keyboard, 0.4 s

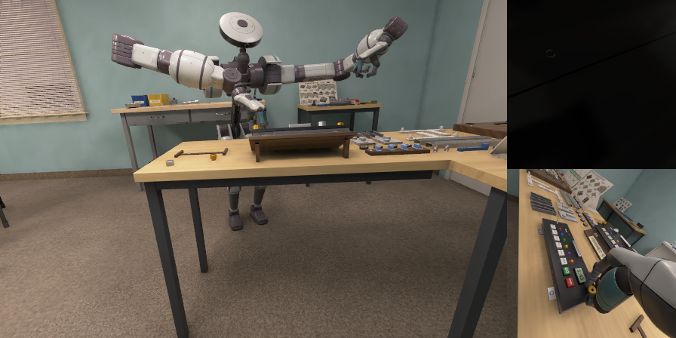R 7 158 993, 3 100 -3, 69 -4 -72, 9, tips 21 43 153, 34 73 154, 8 71 153. L 599 -50 1308, 0 100 1, 100 0 -2, 4, tips 25 -41 134, 26 -75 135, 9 -54 93. Base. Camera 969, -2 31 95, 100 5 0

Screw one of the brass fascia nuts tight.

R> s1 e42 x9 thumb 1 1 0 index 0 -1 -1
